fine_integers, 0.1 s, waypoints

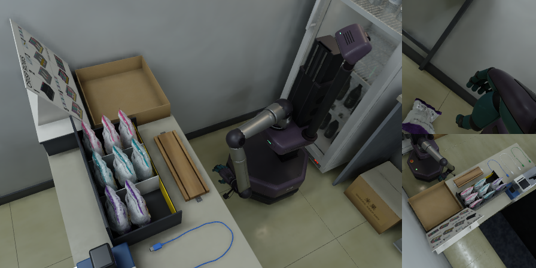R 421 36 283, 12 -57 -82, 17 -80 58, 60, tips 15 9 124, 21 84 125, 4 84 125, -13 84 122, -28 87 109. Base. Camera 1046 840 1896, -32 -55 -77, -91 42 8
42148,3564,28348,25149,2622,799,5963,1494,933,12420,2107,8408,12519,393,8386,12527,-1298,8408,12190,-2785,8712,10929,0,0,0

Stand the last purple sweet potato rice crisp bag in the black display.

42211,3601,24716,25124,2711,825,5998,1496,906,12419,2104,8428,12520,395,8406,12530,-1296,8347,12192,-2784,8654,10932,27,3,0
